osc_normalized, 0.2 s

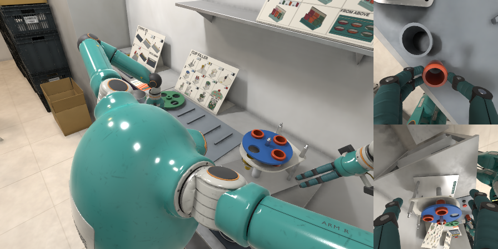R 396 -341 252, 13 41 -90, -95 32 1, 126, tips 0 -75 146, 12 74 147, -12 74 147. L 276 393 67, -1 0 -100, 81 -59 0, 42, tips 0 30 145, 12 -30 147, -12 -29 146. Base. Camera -195 -372 748, 53 58 -62, 76 -65 4

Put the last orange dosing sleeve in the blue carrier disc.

[0.000, 0.000, 0.000, 0.000, 0.000, 0.000, -1.00, 0.000, 0.000, 0.000, 0.000, 0.000, 0.000, 0.000, 0.000, 0.000, 0.026, -0.128, 0.139, 0.012, -0.007, -0.014, 0.56, 0.000, 0.000, 0.000, 0.000, 0.000, 0.000, 0.000, 0.000, 0.000, 0.000, 0.000, 0.000]
